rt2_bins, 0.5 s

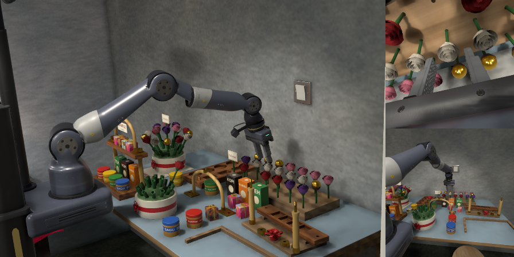R 733 -228 961, 25 -3 -97, 12 99 0, 44. Base. Camera -514 -1550 1557, 56 79 -25, 81 -59 -7

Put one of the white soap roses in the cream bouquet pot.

0 138 125 99 131 135 128 152 128 128 128
